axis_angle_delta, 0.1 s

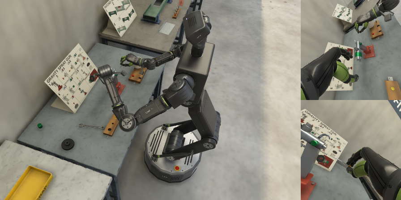R 531 -154 931, 74 -1 -67, 67 0 74, 2, tips 14 36 124, 23 52 125, 6 54 125, -10 43 56, -22 42 51. L 505 142 1036, 13 0 -99, -41 91 -5, 62, tips 15 -8 124, 24 -85 126, 7 -86 125, -10 -40 66, -21 -39 60. Base. Camera 0 1000 2042, 16 -62 -77, -95 -31 6

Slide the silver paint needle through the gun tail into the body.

right position: 0.4 1.4 0.4; rotation: 0.05 -1.00 -0.02 1.5; gripper: 0.0; thumb: 0.0 0.7 -0.2; index: -0.1 -0.4 -0.1; middle: 0.0 -0.3 -0.2; ring: 0.0 0.0 0.0; little: 0.1 -0.1 0.1
left position: 0.0 0.0 0.0; gripper: 6.2; thumb: 0.0 0.0 0.0; index: 0.0 0.0 0.0; middle: 0.0 0.0 0.0; ring: 0.0 0.0 0.0; little: 0.0 0.0 0.0
base: 0.0 0.0 0.0
